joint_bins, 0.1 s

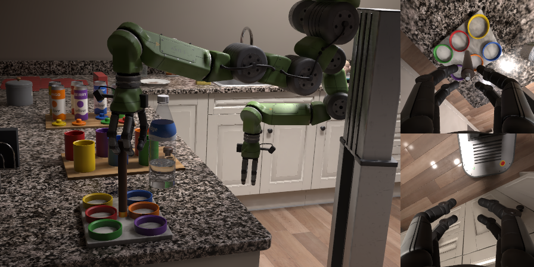R joints 0 -33 5 116 146 106 63, 245 -199 809, 0 0 -100, 12 99 0, 40, tips 18 -28 147, 18 28 146, -18 28 146, -18 -28 146. L joints 25 34 57 16 51 -135 98, 592 437 1110, 0 0 -100, -30 -95 0, 34, tips 18 25 147, 18 -25 147, -18 -24 146, -18 24 146. Torso joints 828. Base. Camera 388 1614 1471, 3 -96 -26, -100 -3 3

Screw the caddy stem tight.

128 128 128 128 128 128 128 81 128 128 128 128 128 128 128 128 128 128 128 128 128 128 128 129 128 128 128 68 128 128 128 128 128 128 128 128 128 128 128 128 128 128 128 128
